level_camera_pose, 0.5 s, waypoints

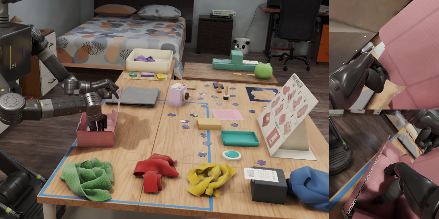R -279 767 1604, 7 100 2, -3 -2 100, 90, tips 15 -6 124, 21 99 126, 4 98 125, -13 100 122, -27 98 106. L -201 642 1781, 77 64 6, -63 77 -13, 0, tips 21 -44 80, 18 -46 124, 7 -44 75, -10 -40 66, -23 -39 60. Base. Camera 1523, 2 37 93, 100 -4 0
R430692651507600502497498600090t500500500i500500500m500500500r500500500l500500500 L450661695577564506437577487000t500500500i500500500m500500500r500500500l500500500 B500500500

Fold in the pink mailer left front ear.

R430694651506600500497500600090t499503501i500499500m498507501l500502499 L437660691577564506437577487000t500500499i499497501
